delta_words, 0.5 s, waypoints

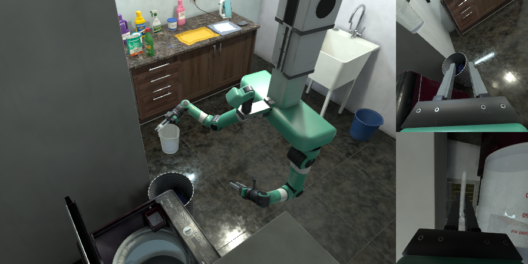R -244 1203 1245, -68 26 -69, 71 -2 -71, 9. L 213 1328 932, -47 49 73, 88 37 31, 32. Base. Camera 1406, 0 70 72, 100 0 0

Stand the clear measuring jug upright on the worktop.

R near 1 tipaway 0 close 9 L near 1 tipaway 0 B414456381
